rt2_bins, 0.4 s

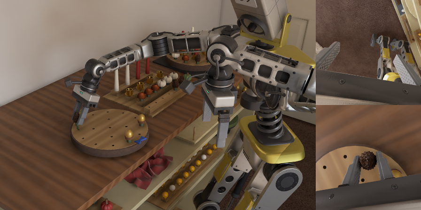R 639 -203 82, 37 22 -90, 51 -86 0, 31. L 296 341 356, 0 0 -100, 0 -100 0, 110. Base. Camera 608 1184 914, -17 -86 -49, -98 18 3

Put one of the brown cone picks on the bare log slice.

0 128 128 114 128 128 128 255 128 128 128 128 128 128 0 128 128 128
